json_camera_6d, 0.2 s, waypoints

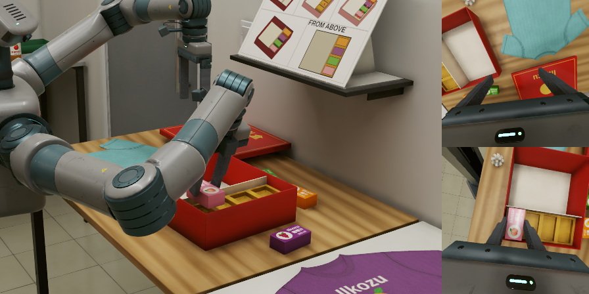R -35 88 1515, -23 78 58, 80 -19 57, 46. L -74 -127 1861, -2 94 33, -43 -31 85, 128. Base. Camera 714, 2 -94 -33
{"right": {"position": [-0.035, 0.088, 1.515], "rotation": [-0.556, -0.593, 0.582, 0.799, -0.189, 0.571], "gripper": 0.046}, "left": {"position": [-0.074, -0.127, 1.861], "rotation": [-0.903, 0.125, -0.411, -0.429, -0.310, 0.848], "gripper": 0.128}, "base": [0.000, 0.000, 0.000]}

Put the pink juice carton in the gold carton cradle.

{"right": {"position": [-0.036, 0.101, 1.519], "rotation": [-0.555, -0.595, 0.581, 0.799, -0.188, 0.571], "gripper": 0.044}, "left": {"position": [-0.074, -0.127, 1.861], "rotation": [-0.903, 0.126, -0.411, -0.429, -0.309, 0.849], "gripper": 0.128}, "base": [0.000, 0.000, 0.000]}
